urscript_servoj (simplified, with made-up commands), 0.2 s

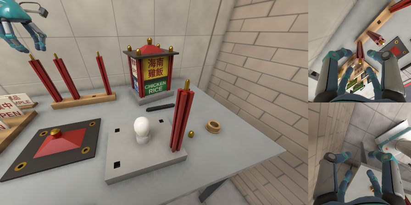R joints 81 88 -101 114 -89 60 120, 388 -418 130, 1 0 -100, -19 98 0, 55, tips 0 -34 123, 34 0 123, 0 34 123, -34 0 123. L joints 82 91 -87 81 -74 82 -54, 452 560 254, 0 -1 -100, 50 -86 1, 50, tips 0 31 123, 32 0 123, 0 -32 123, -32 0 123. Torso joints 417. Base. Head 15 35. Camera 162 23 306, 79 21 -57, 26 -97 0
right: servoj([1.4129, 1.5412, -1.7621, 1.9917, -1.5529, 1.0440, 2.0877])
right: rq_move(144)
right: set_thumb([0.000, -0.034, 0.123])
right: set_index([0.034, 0.000, 0.123])
right: set_middle([0.000, 0.034, 0.123])
right: set_ring([-0.034, 0.000, 0.123])
left: servoj([1.4388, 1.5903, -1.5129, 1.4090, -1.2919, 1.4329, -0.9508])
left: rq_move(154)
left: set_thumb([0.000, 0.031, 0.123])
left: set_index([0.032, 0.000, 0.123])
left: set_middle([0.000, -0.032, 0.123])
left: set_ring([-0.032, 0.000, 0.123])
set_torso([0.417])
set_base([0.000, 0.000, 0.0000])
set_head([0.2614, 0.6117])

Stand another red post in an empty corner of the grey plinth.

left: servoj([1.4355, 1.5877, -1.5130, 1.3997, -1.2950, 1.4300, -0.9575])
left: set_thumb([0.000, 0.032, 0.123])
set_head([0.2598, 0.6117])
